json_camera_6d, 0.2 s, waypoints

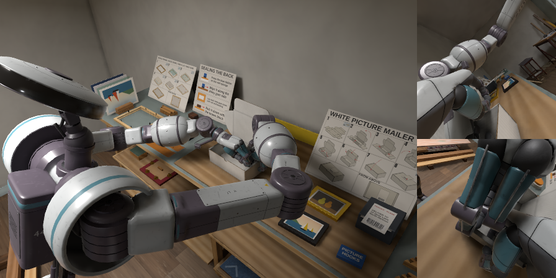R 229 149 1360, 38 89 26, -60 2 80, 3, tips 26 39 132, 28 68 130, 8 56 79. L 167 105 1292, 61 78 17, -50 21 84, 0, tips 26 -64 147, 32 -77 151, 8 -46 88. Base. Camera 938, -9 -82 -57
{"right": {"position": [0.229, 0.149, 1.360], "rotation": [-0.704, 0.461, -0.540, -0.598, 0.025, 0.801], "gripper": 0.003, "thumb": [0.026, 0.039, 0.132], "index": [0.028, 0.068, 0.130], "middle": [0.008, 0.056, 0.079]}, "left": {"position": [0.167, 0.105, 1.292], "rotation": [-0.620, 0.596, -0.510, -0.495, 0.207, 0.844], "gripper": 0.000, "thumb": [0.026, -0.064, 0.147], "index": [0.032, -0.077, 0.151], "middle": [0.008, -0.046, 0.088]}, "base": [0.000, 0.000, 0.000]}

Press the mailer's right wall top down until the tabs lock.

{"right": {"position": [0.230, 0.155, 1.366], "rotation": [-0.704, 0.456, -0.544, -0.601, 0.025, 0.799], "gripper": 0.000, "thumb": [0.027, 0.058, 0.124], "index": [0.030, 0.059, 0.126], "middle": [0.008, 0.056, 0.079]}, "left": {"position": [0.175, 0.114, 1.290], "rotation": [-0.617, 0.598, -0.511, -0.494, 0.211, 0.843], "gripper": 0.000, "thumb": [0.026, -0.067, 0.145], "index": [0.030, -0.060, 0.143], "middle": [0.007, -0.046, 0.088]}, "base": [0.000, 0.000, 0.000]}
